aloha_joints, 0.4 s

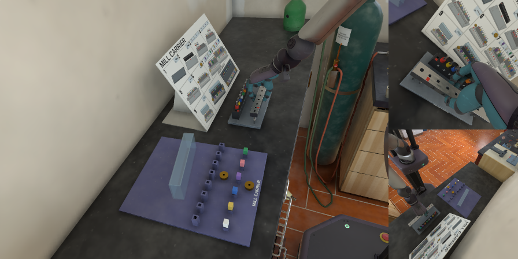R joints 55 43 31 112 21 -4 -63, 516 -192 70, 1 -9 -100, 100 4 0, 20, tips 15 29 124, 23 64 126, 6 64 125, -10 43 56, -22 42 50. Torso joints 748. Base. Camera 339 593 673, 38 -63 -68, -90 -41 -13
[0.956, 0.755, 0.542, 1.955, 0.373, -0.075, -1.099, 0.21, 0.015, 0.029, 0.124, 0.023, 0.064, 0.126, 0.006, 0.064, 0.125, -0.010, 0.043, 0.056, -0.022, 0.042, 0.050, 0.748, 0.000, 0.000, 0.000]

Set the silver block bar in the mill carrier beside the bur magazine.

[0.974, 0.783, 0.557, 1.947, 0.357, -0.077, -1.108, 0.06, 0.019, 0.063, 0.109, 0.021, 0.045, 0.119, 0.005, 0.049, 0.118, -0.011, 0.042, 0.057, -0.021, 0.042, 0.050, 0.748, 0.000, 0.000, 0.000]
